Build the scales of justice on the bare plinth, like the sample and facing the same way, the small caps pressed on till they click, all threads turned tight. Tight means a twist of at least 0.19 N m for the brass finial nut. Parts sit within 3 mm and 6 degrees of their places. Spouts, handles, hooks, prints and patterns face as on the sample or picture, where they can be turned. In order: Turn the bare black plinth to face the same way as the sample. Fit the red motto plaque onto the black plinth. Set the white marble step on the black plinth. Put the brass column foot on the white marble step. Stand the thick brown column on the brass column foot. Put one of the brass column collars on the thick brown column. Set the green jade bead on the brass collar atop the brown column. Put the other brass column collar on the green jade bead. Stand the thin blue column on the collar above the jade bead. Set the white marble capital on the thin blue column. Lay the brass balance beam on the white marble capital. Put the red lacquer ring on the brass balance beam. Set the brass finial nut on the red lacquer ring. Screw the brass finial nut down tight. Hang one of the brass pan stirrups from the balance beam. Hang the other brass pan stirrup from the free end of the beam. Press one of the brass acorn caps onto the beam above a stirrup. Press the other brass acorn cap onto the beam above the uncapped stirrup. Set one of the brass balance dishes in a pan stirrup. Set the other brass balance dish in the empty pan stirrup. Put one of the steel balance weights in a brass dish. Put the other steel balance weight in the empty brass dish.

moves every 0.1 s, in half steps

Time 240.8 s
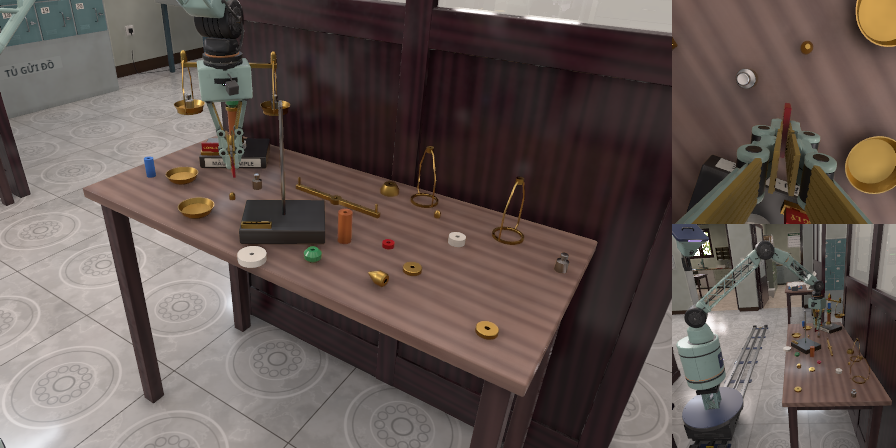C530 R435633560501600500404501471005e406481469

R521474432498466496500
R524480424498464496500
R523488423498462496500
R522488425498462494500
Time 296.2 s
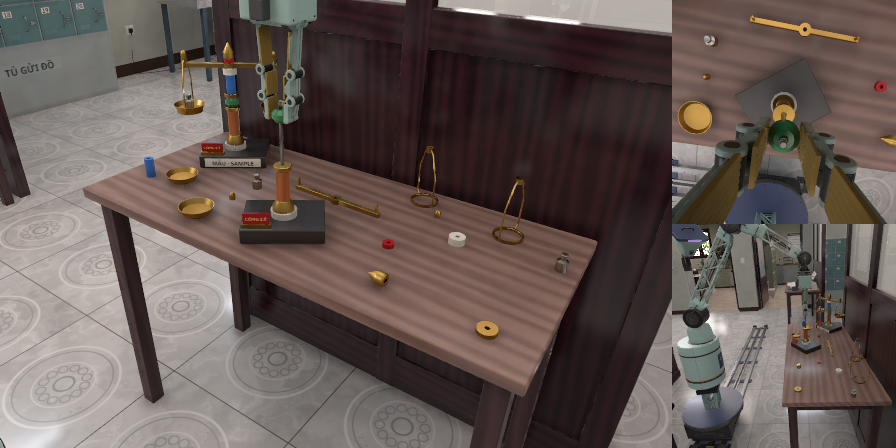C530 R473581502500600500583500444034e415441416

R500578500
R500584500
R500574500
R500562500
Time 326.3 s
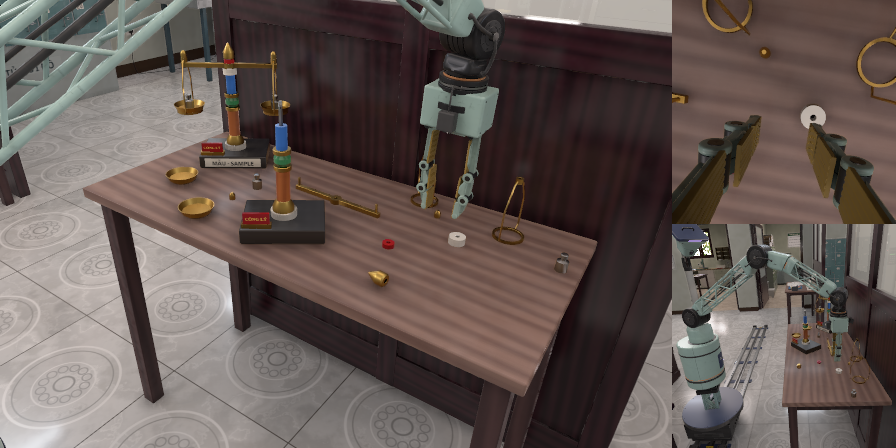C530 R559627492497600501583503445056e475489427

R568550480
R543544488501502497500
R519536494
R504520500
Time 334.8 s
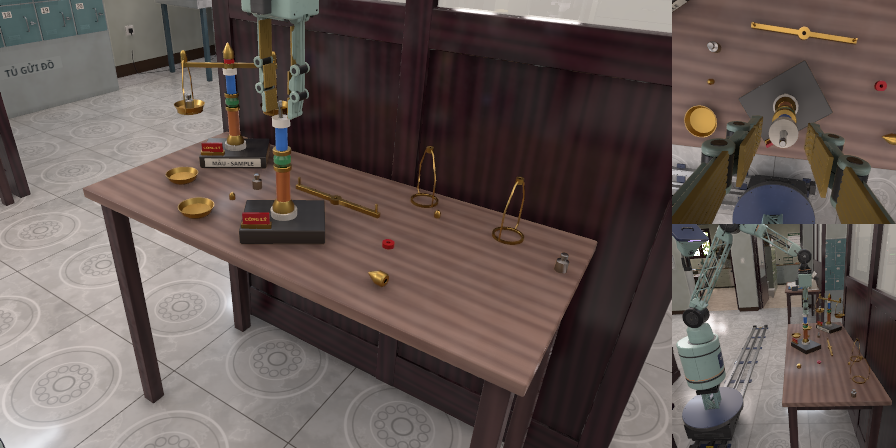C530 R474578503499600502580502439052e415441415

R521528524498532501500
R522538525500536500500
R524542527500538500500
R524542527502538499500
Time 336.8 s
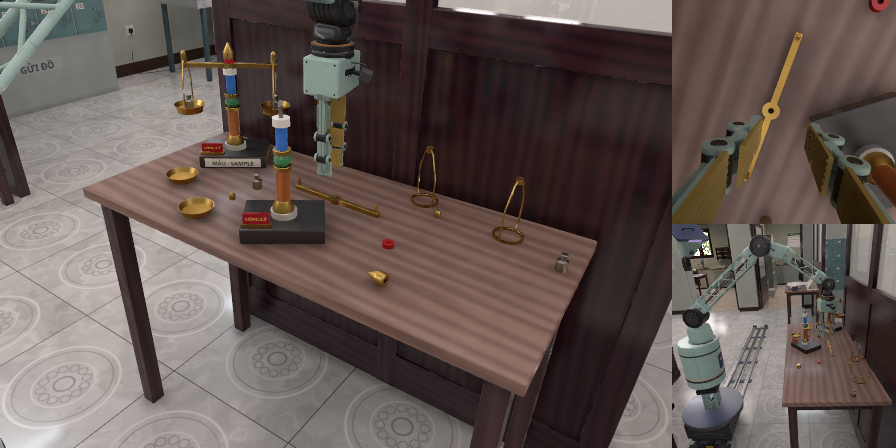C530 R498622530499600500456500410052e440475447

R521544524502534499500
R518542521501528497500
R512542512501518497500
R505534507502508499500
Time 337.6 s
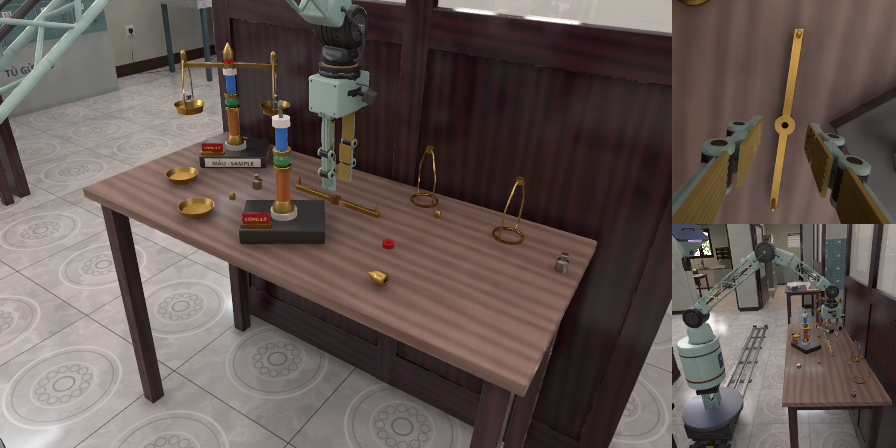C530 R502632534500600501441500419052e444484452

hold
hold
R500514500500500500496
R499528498
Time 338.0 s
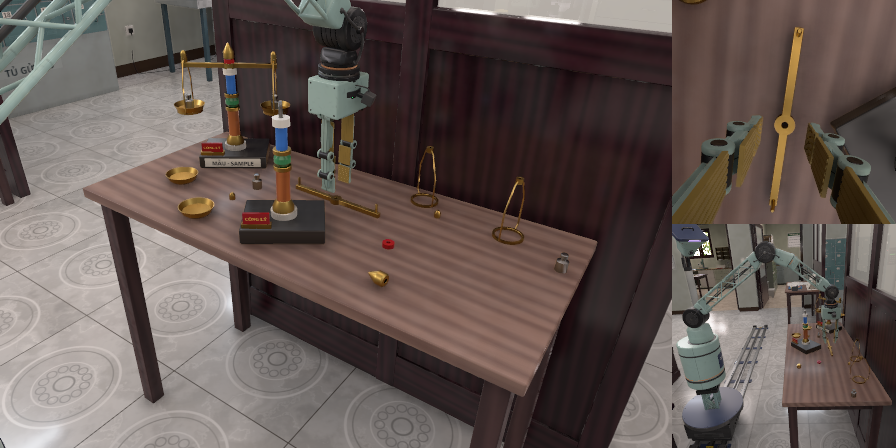C530 R502634534500600501441500419052e444485453

R499540498
R502538499
R500536500
R500530500
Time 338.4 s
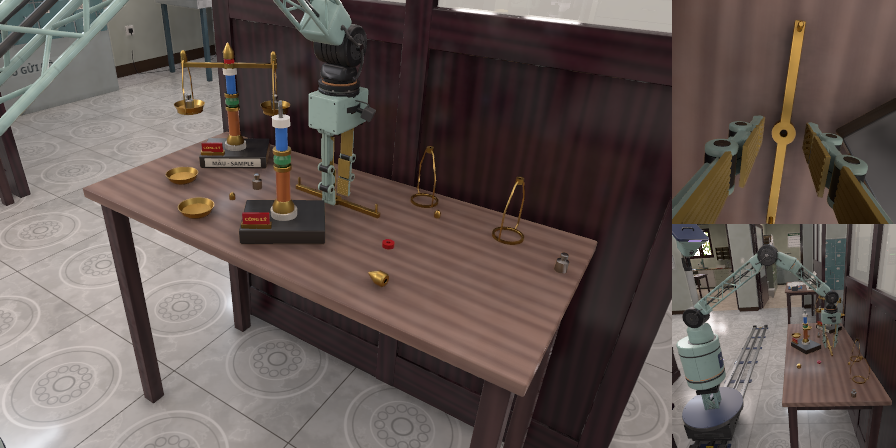C530 R502642534500600500441500419048e446489455

R500516500
hold
hold
hold
R500500500500500500475
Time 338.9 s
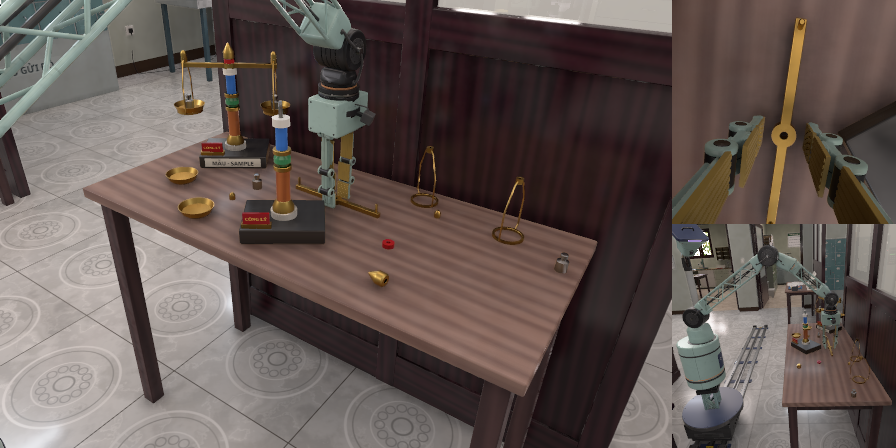C530 R502643534500600501441500419048e446489455

hold
hold
hold
hold
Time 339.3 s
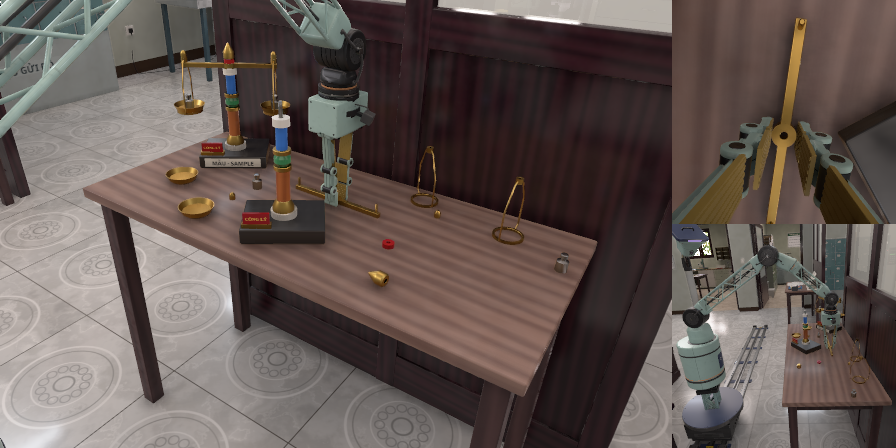C530 R502643534500600501441500419028e446490455

hold
R500500500500500500493
R500500500500500500504
hold
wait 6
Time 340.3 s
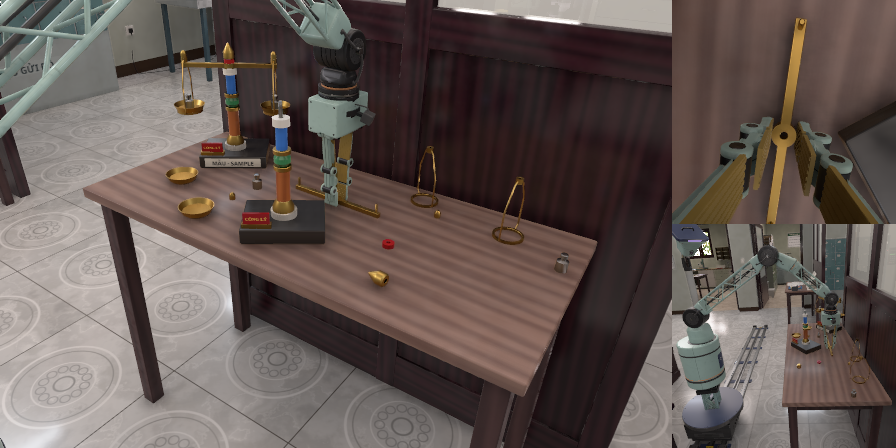C530 R502643534500600501441500419027e446490455

R500482500
R497460497
R492432491500494500500
R485414485500488500500
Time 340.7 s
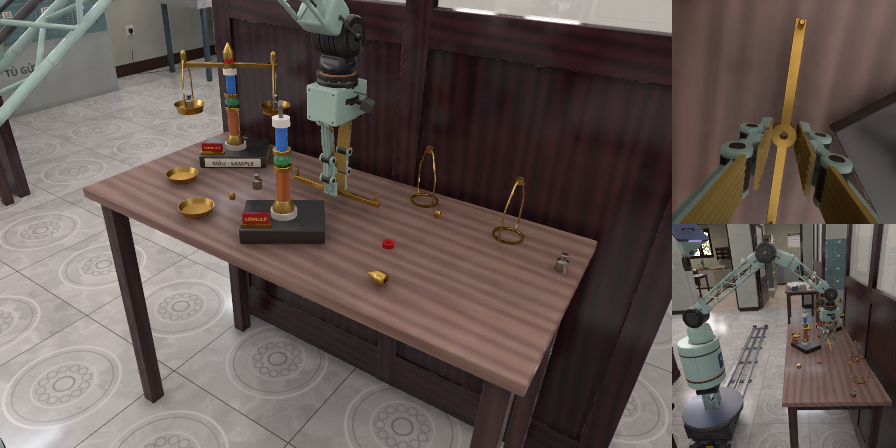C530 R501634533500600501443501418027e444485453

R476402475498482501500
R471396469496478502500
R470398465496476502500
R470396465496476502500
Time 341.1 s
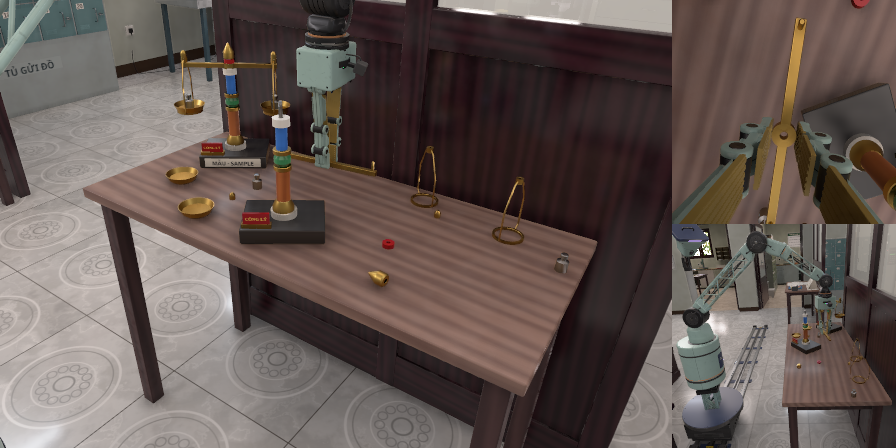C530 R495613526501600501457501410027e437470444

R470396465496476502500
R468396466495476504500
R468398466495476504500
R470396465494476502500
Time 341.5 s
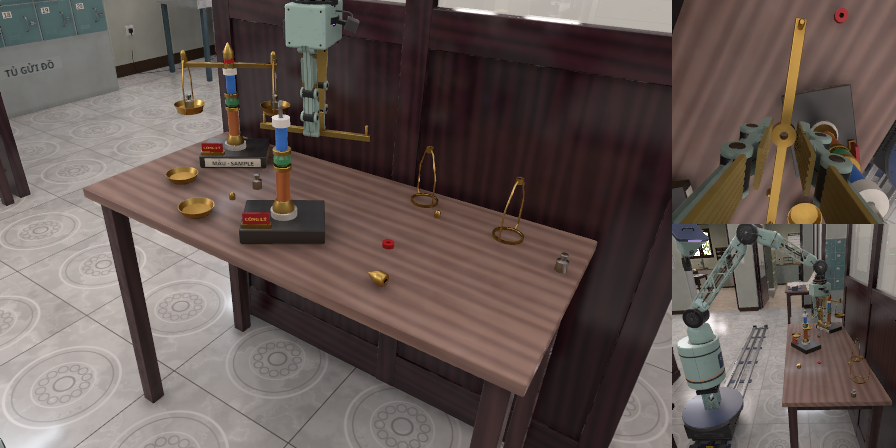C530 R488592519500600499474499404027e429458433

R470396465496476502500
R468398466496476502500
R465402463496476502500
R460408458496476502500
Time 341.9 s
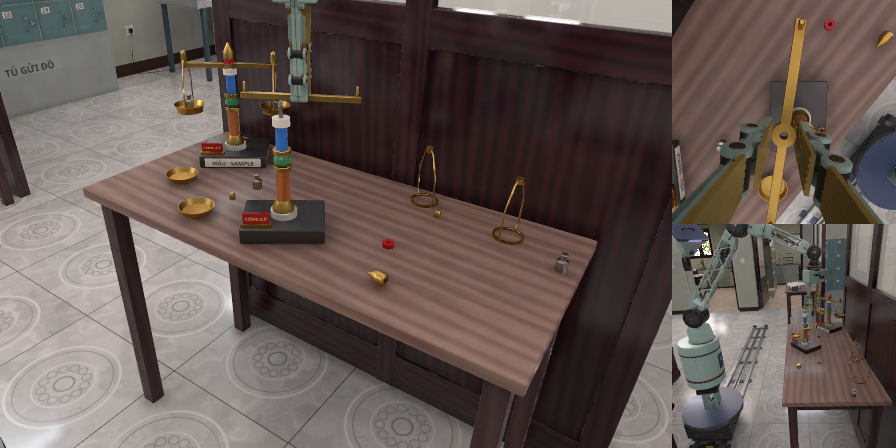C530 R481571512500600498491498400027e420447423

R455440450496476502500
R454478448496480502500
R466512462496488502500
R483524481
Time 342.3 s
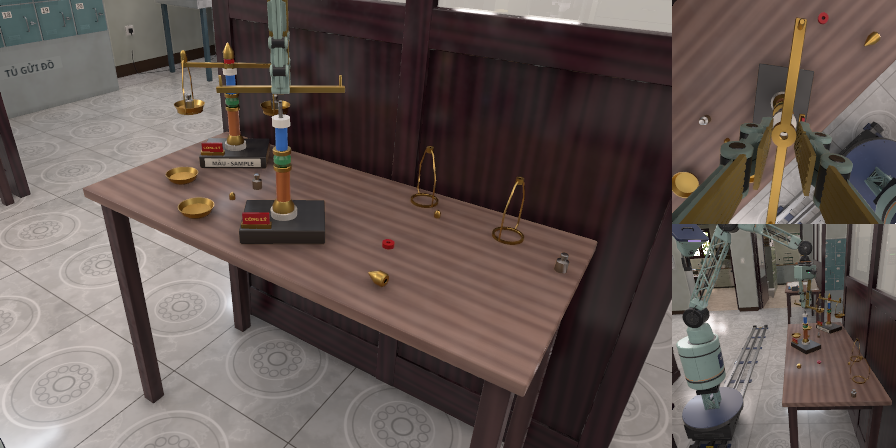C530 R473568503501600498503498400027e412439413

R497522497
hold
hold
hold
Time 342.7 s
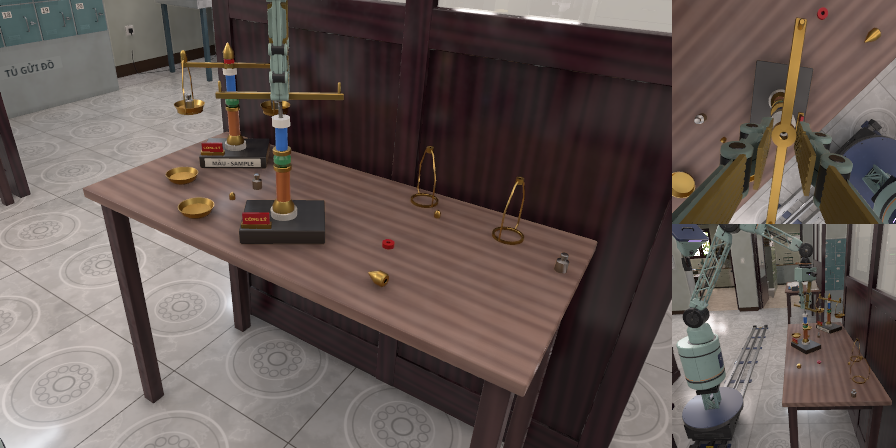C530 R473570503500600496503496400027e413440414

hold
hold
R500500500
R502502499499500503500
R502506499
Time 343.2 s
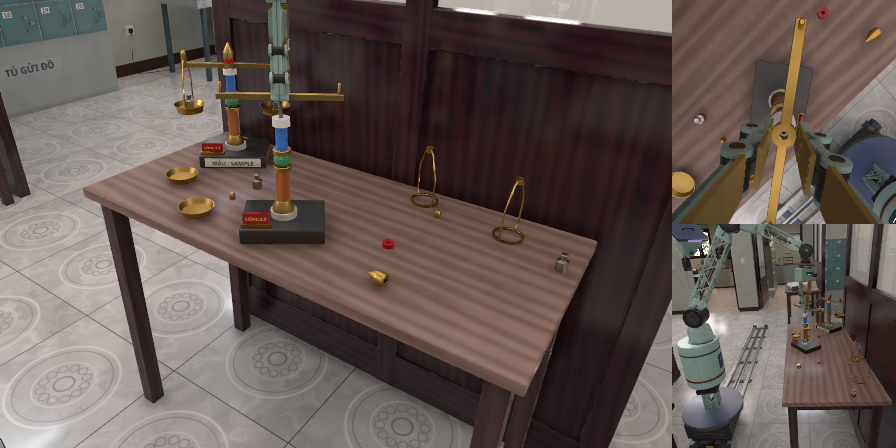C530 R473570503499600496503496400027e413440415

R500508500
R498508501
R499508503
R501510502
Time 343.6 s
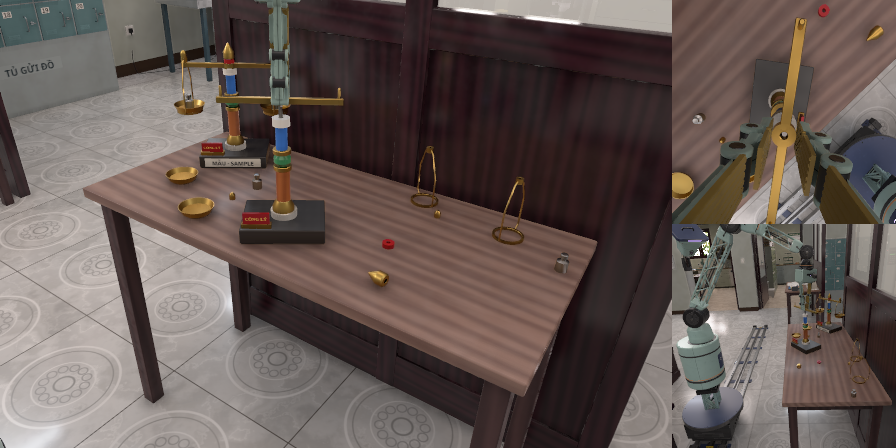C530 R473573503499600496503496400027e414441416

R500510500502500499500
R501510497506500499500
R501508497509500501500
R501504497507500501500
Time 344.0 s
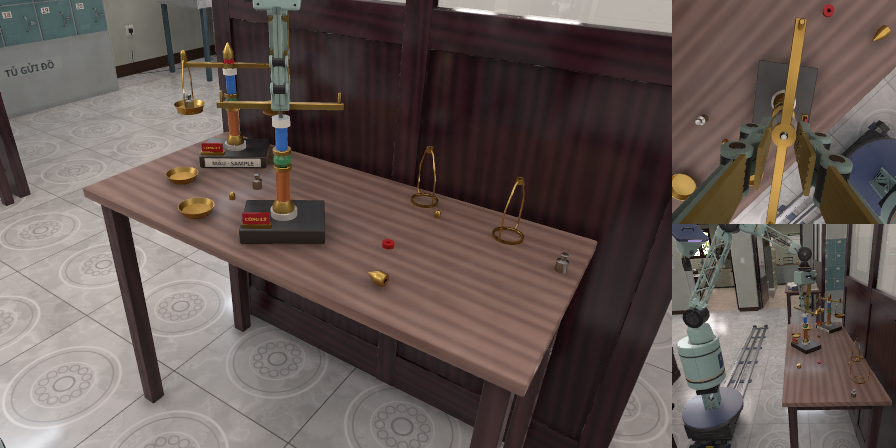C530 R473575502499600500503500400027e414440414

hold
hold
hold
R500506500
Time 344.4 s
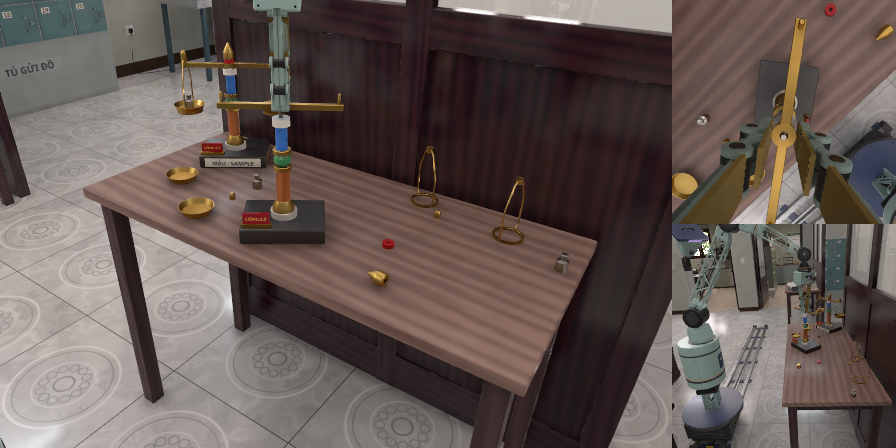C530 R473575502499600501503501400027e414440413

R500516500
R500522500
R500516500
R500508500
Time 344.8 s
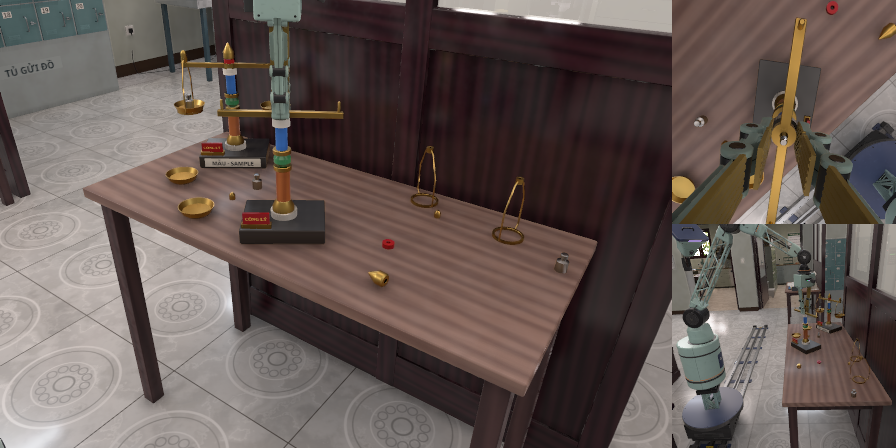C530 R473579502499600501503501400027e415441415

hold
hold
R499500498500500500517
hold
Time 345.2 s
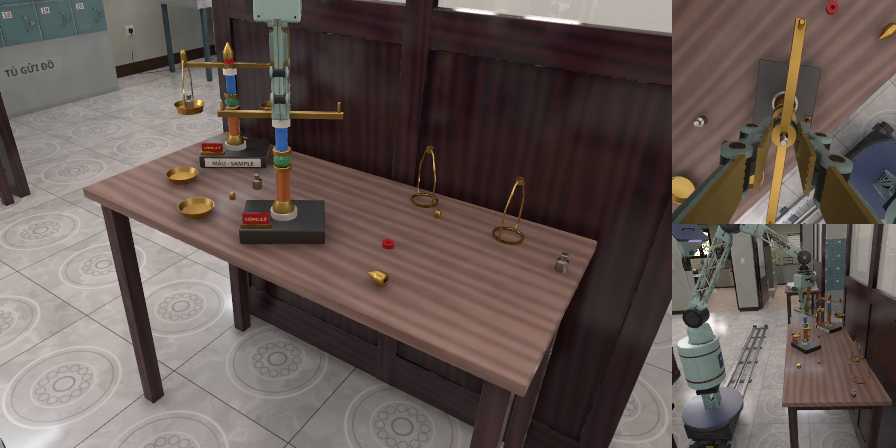C530 R473579502499600501503501400031e415441415

hold
hold
hold
hold
R518494501
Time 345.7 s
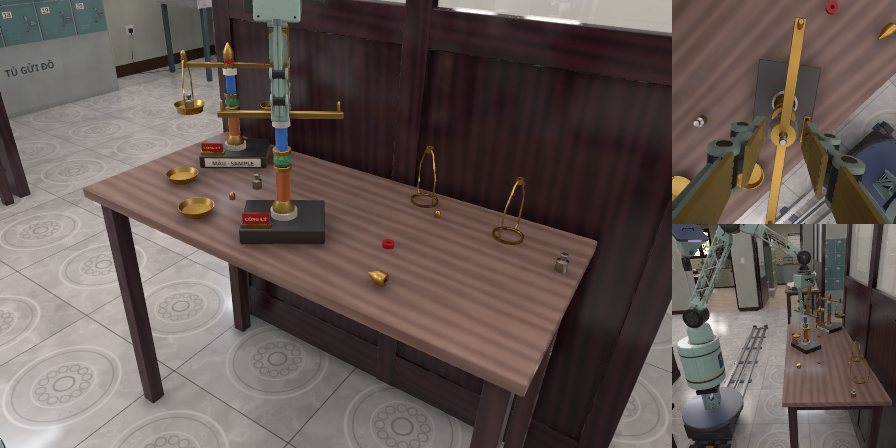C530 R473579502499600501503501400044e415441415

R538488501
R564484503
R583488506500498500500
R594516506498492501500
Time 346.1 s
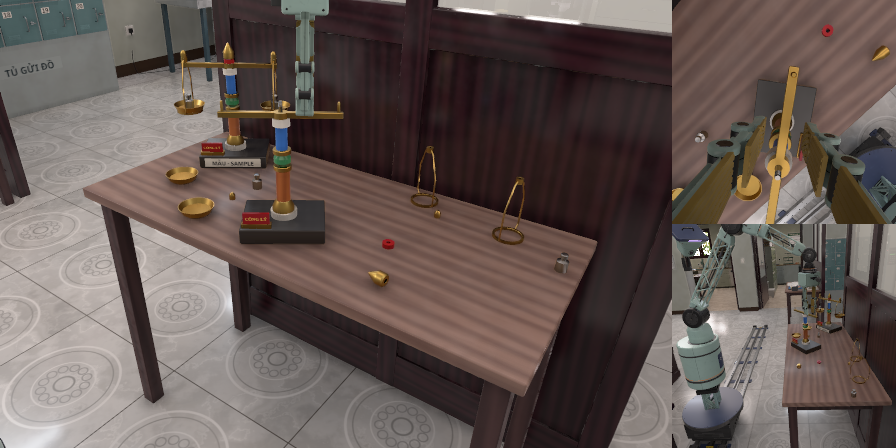C530 R487576503498600501504501400044e421444416

R592546506499486498500
R588572508501484497500
R584578508501484497500
R582580508501484497500
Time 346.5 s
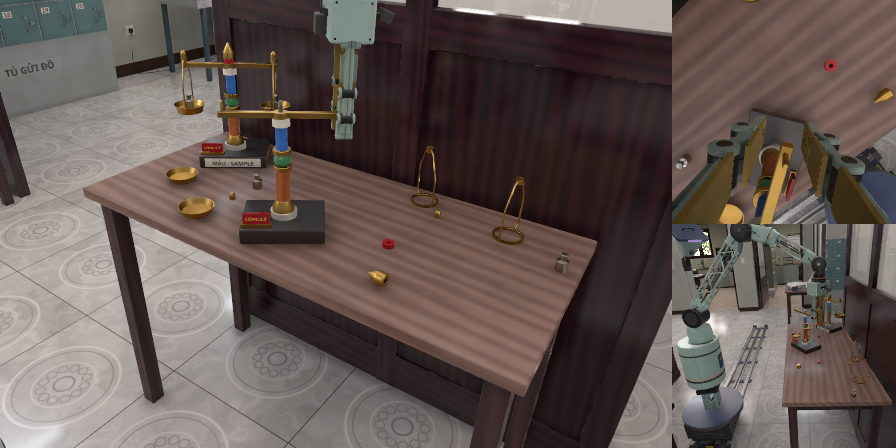C530 R505591504497600500516500401044e435454423

R581580507500484496500
R579582501502484495500
R576586494502482495500
R564588477502482495500
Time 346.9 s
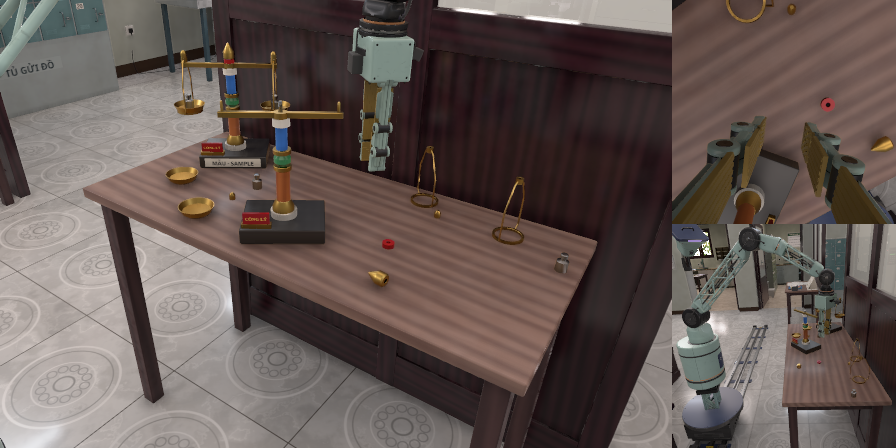C530 R521607504498600499528500404044e449467429

R551590461502482495500
R537590443502482495500
R524586433503484497500
R513578434501486497500
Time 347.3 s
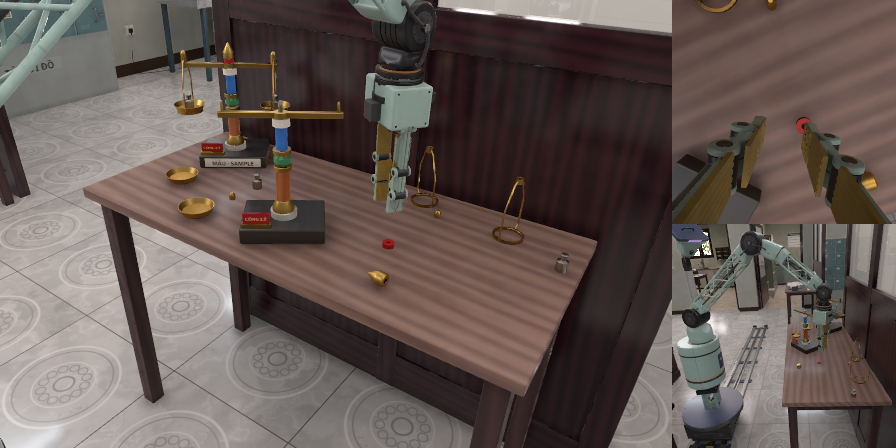C530 R528626492499600500539501408044e457472428

R508572442501488497500
R504558463499492498500
R502540484
R501520497
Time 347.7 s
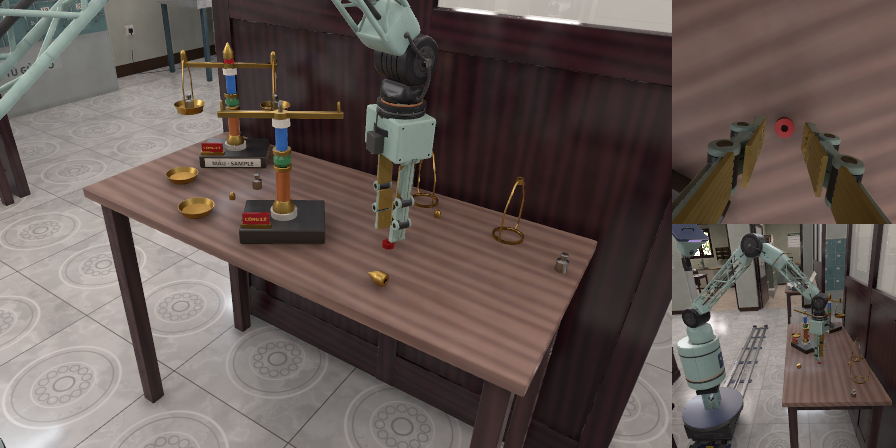C530 R529637485499600501544501410044e462475426

R499508498
hold
R500500500
R500502500
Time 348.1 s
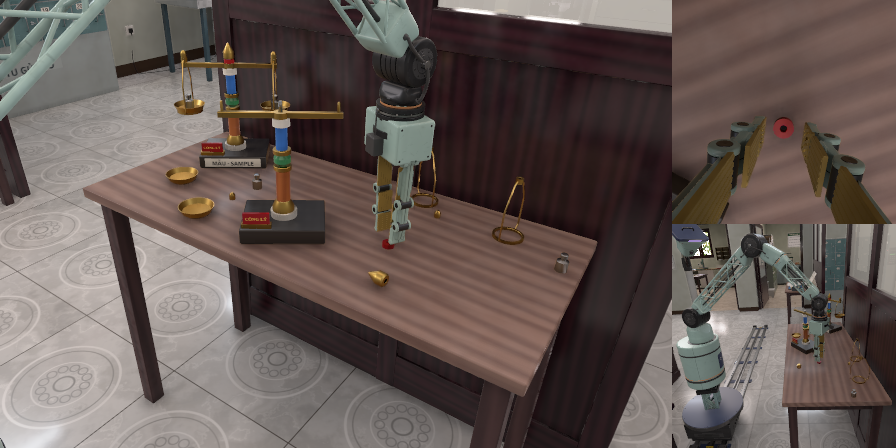C530 R529637485500600500544500410044e462475427

R500512500
R500524500
R501530502
R500526500
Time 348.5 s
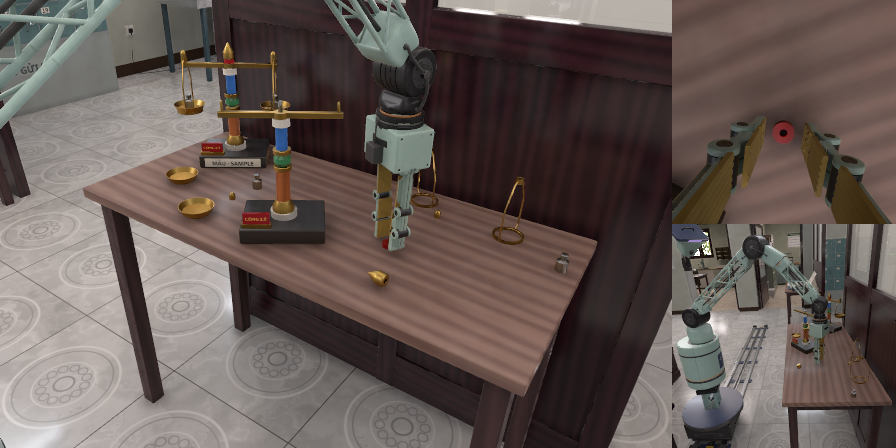C530 R529642485500600500544500410044e463478428

R500514500
hold
R500500500
hold
R500500500500500500478
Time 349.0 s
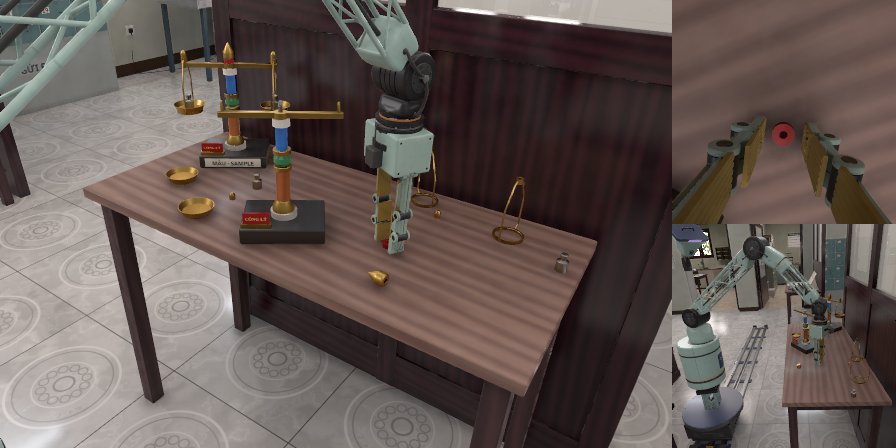C530 R529643485500600500544500410044e464478428

hold
hold
hold
hold
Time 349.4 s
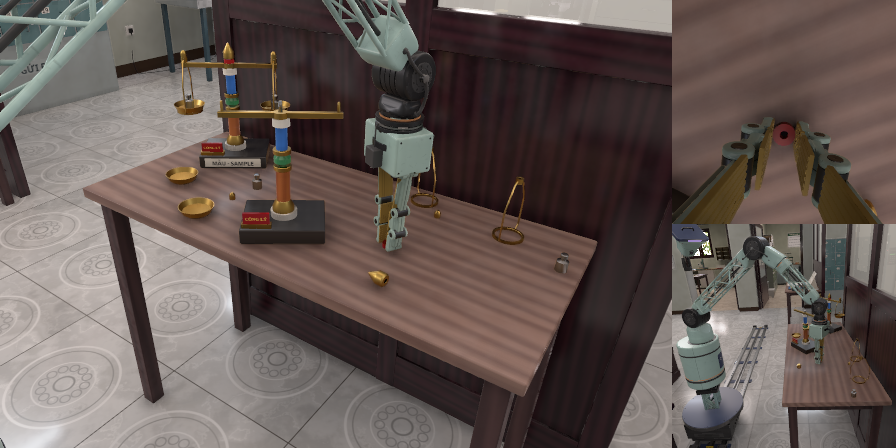C530 R529643485500600500544500410025e464478428

hold
hold
R500500500500500500496
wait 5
R498484501
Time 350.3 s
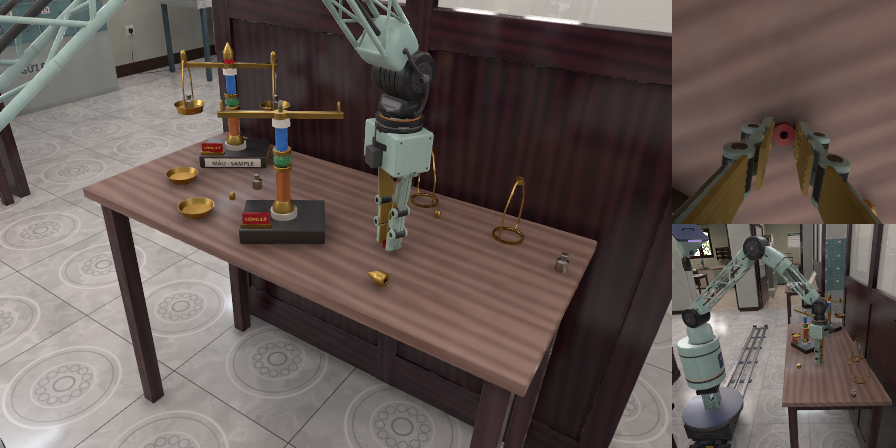C530 R529643485500600500544500410024e464478428

R496462500500498500500
R483436496499494498500
R471422493500492500500
R456412488498488501500
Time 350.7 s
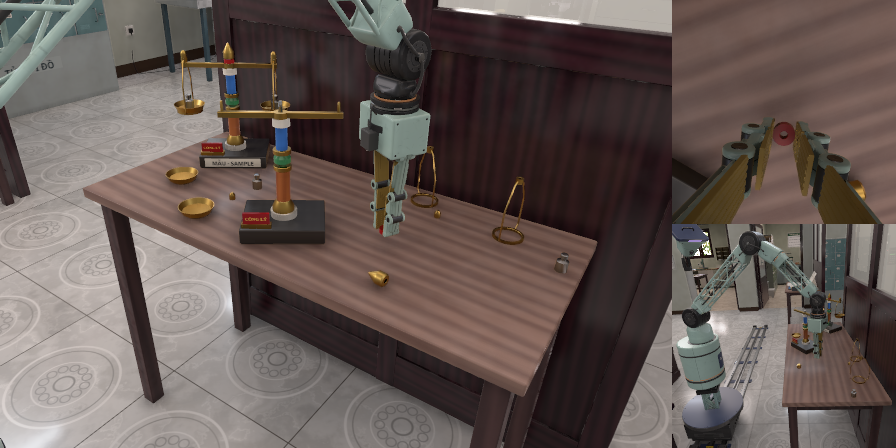C530 R526632485501600501547500412024e458470425

R446408486496486502500
R440406487496484502500
R439406485496484502500
R441408484497482503500
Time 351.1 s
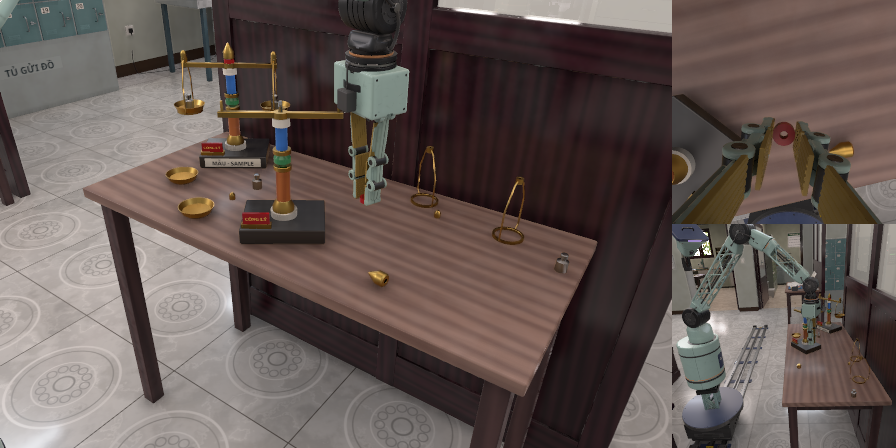C530 R514612482502600500556499417024e444456417

R440408487497484503500
R439408489494484502500
R435408495494482502500
R434412509496482502500
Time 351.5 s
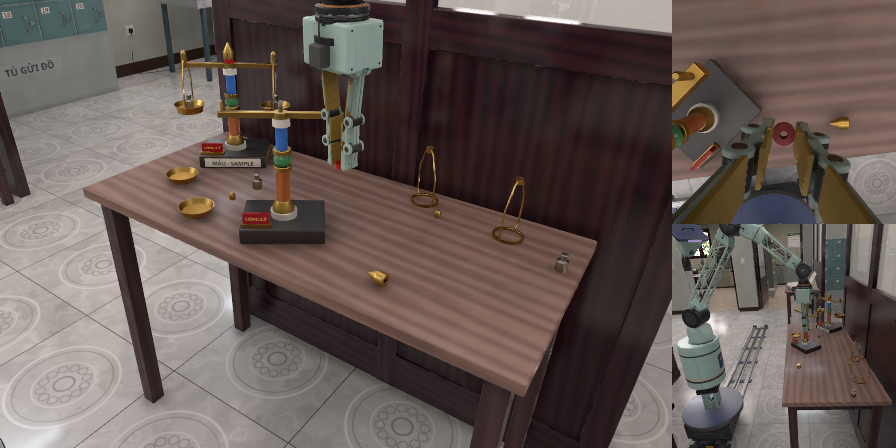C530 R502593480503600499566497425024e430444409

R431416523497482503500
R430424539497482503500
R431430553496482502500
R434438563498484501500
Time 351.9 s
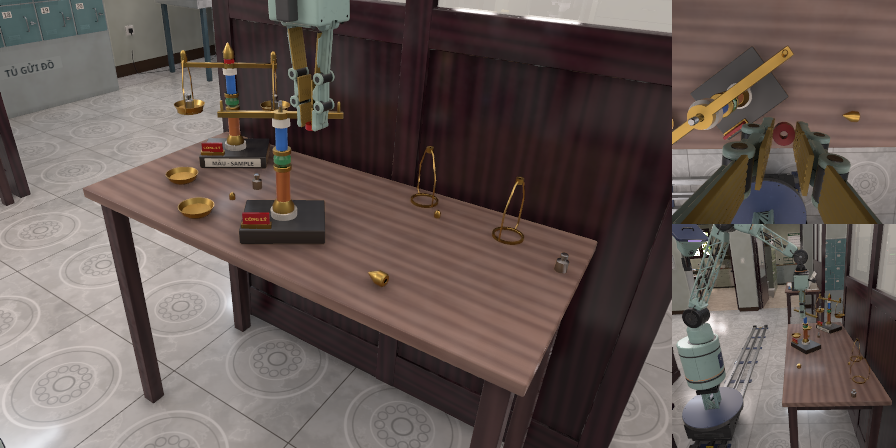C530 R487577487504600498575496434024e418438407

R434444570499484503500
R440456567499484503500
R447472560499486503500
R465498539501490502500
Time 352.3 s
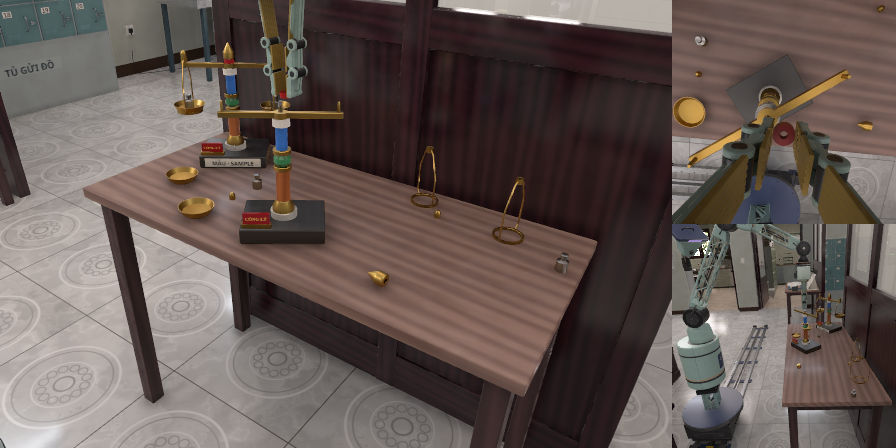C530 R475567500504600496582495443024e411438412

R483518520
R496522506
hold
R500500500
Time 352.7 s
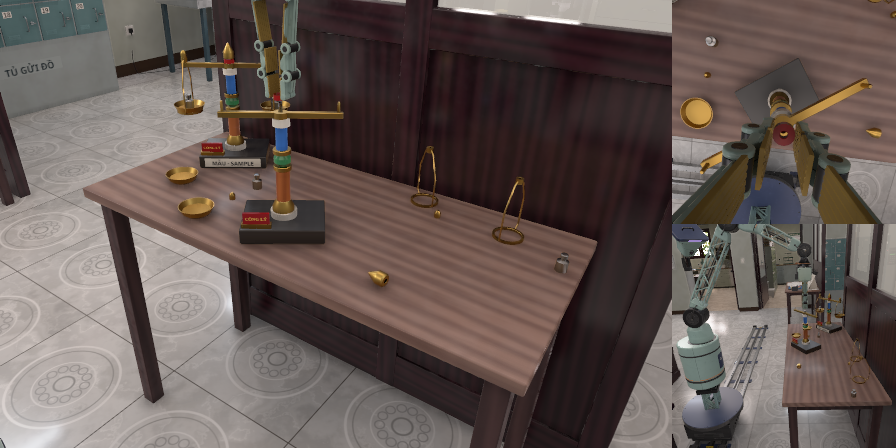C530 R473570502503600497583496444024e411439413

hold
hold
R500502500
R500506500
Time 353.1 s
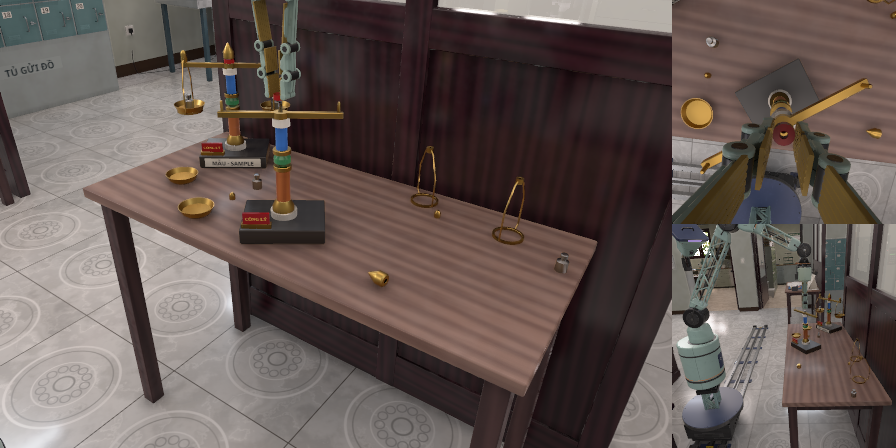C530 R473570503503600497583496444024e411439413

R500508500
R500510500
R498510501
R499512503
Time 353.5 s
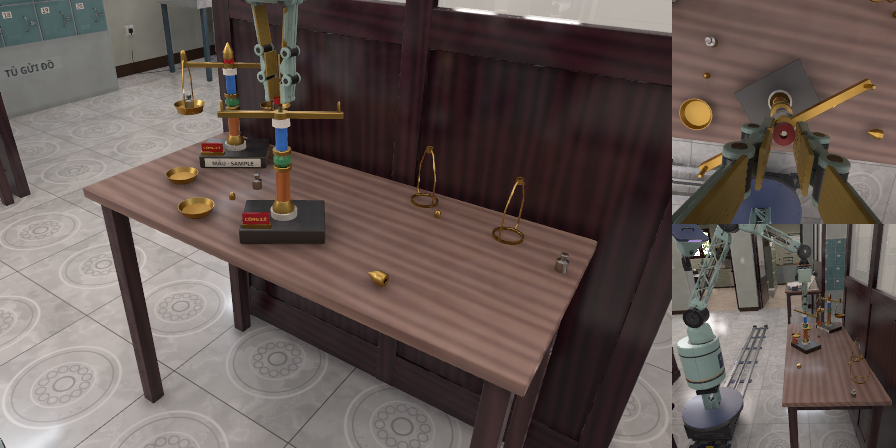C530 R472572503503600497583496444024e412439414

R498512501
R500512500
R502512499502500504500
R504510498505500507500
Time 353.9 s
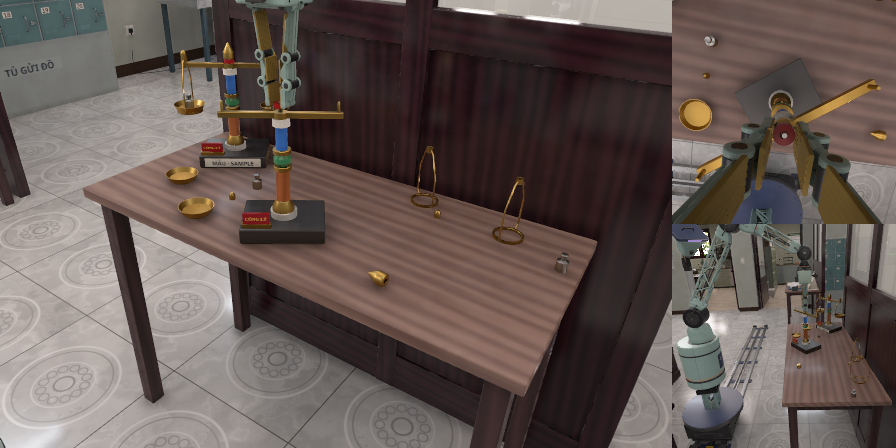C530 R473574503502600498583497444024e412440415

R502512499505500507500
R500510500
R500508500
hold
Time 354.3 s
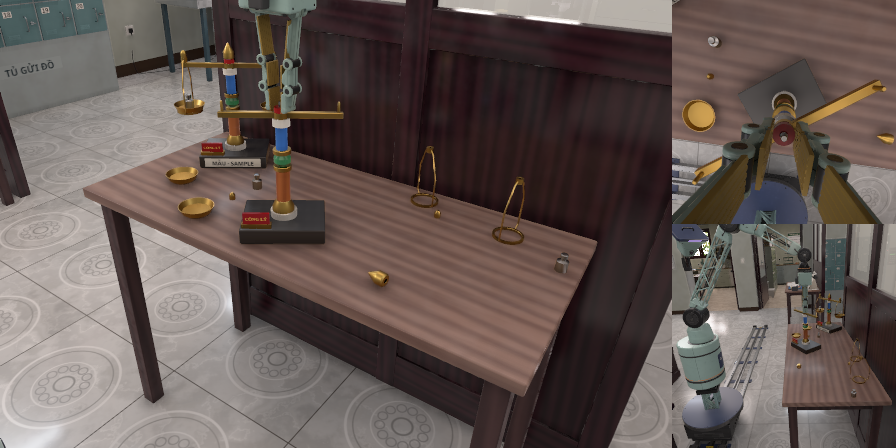C530 R473576502500600500583500444024e414440414

hold
R500500500498500501517
hold
R500500500500500500500
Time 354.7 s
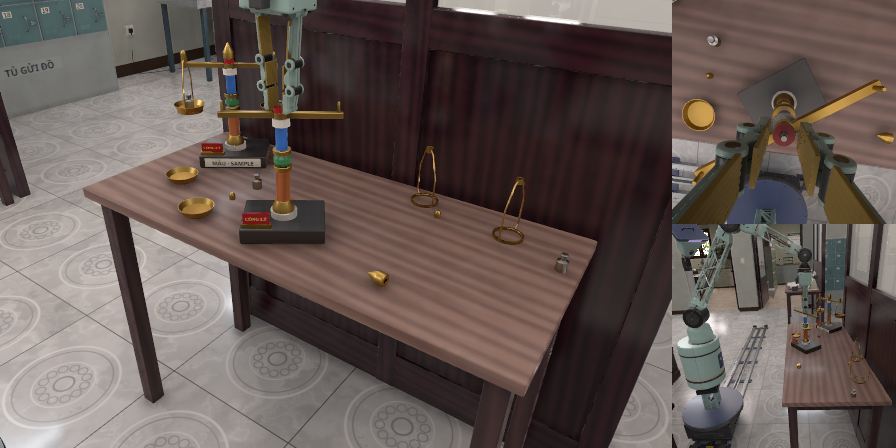C530 R473576503500600499583500444040e414440415

R500500500
R500500500
hold
hold
hold
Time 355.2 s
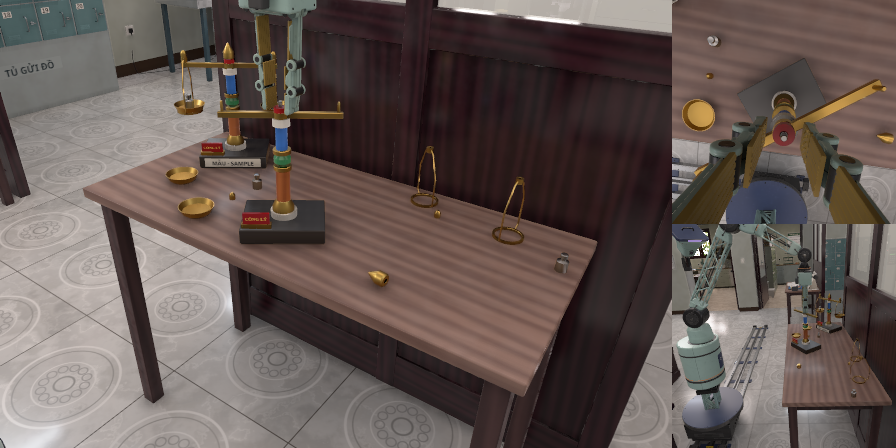C530 R473576502500600500583500444042e414440415

R501482497500500500507
R501466491498498501500
R500466465496486502500
R500480439495476504500
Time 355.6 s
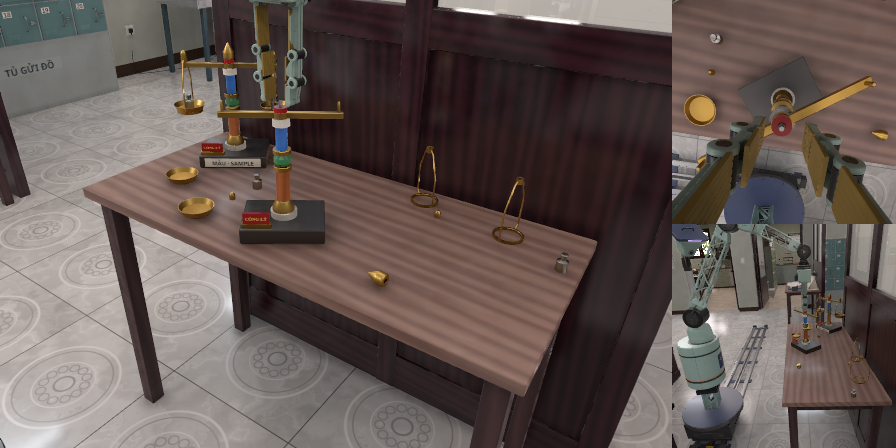C530 R473571500500600499585500448049e413438412

R501490417493468505500
R506494413491464504500
R513510418490464502500
R522524430488464503500
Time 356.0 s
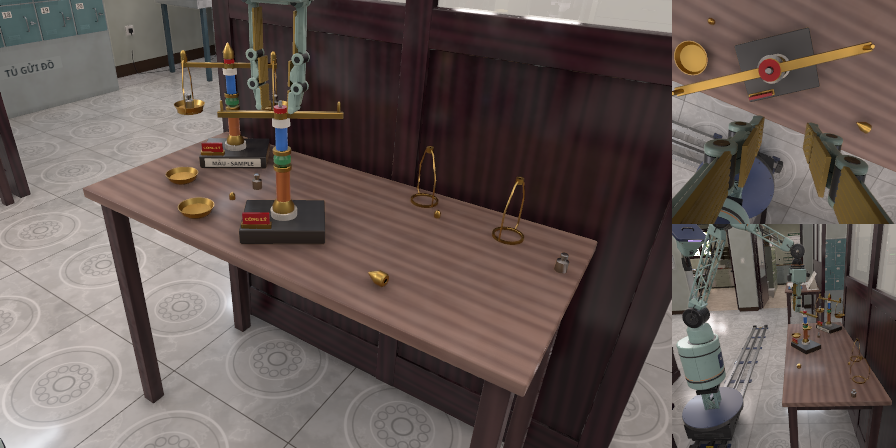C530 R474571483498600494595500470048e411434403

R536540441488462503500
R547554456487462501500
R555562461487464499500
R558566467488464498500
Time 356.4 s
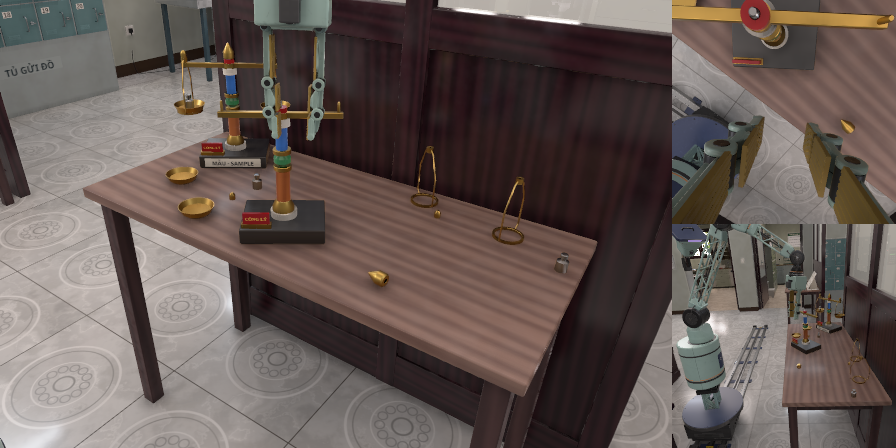C530 R483580472499599487600501497048e418437405

R558572469490462498500
R559572470490462498500
R559570470489464496500
R562570471491464493500
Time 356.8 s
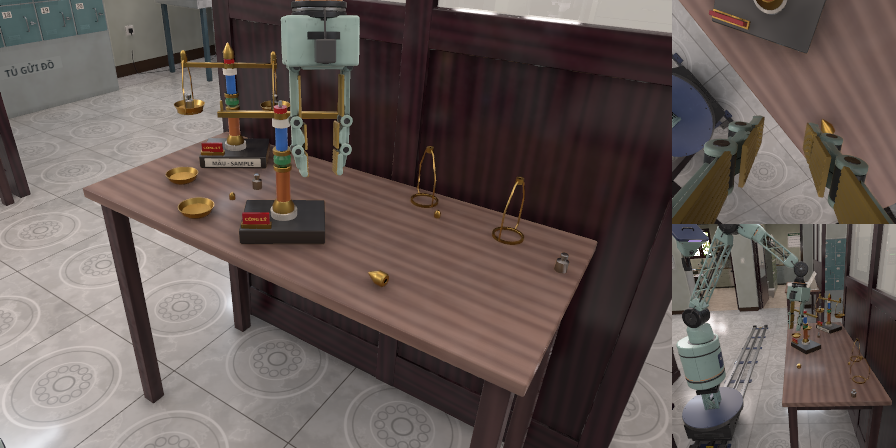C530 R495595466503598480597502523049e428444411

R561570470492462492500
R561570470492462492500
R559568470492462492500
R559570470492462492500
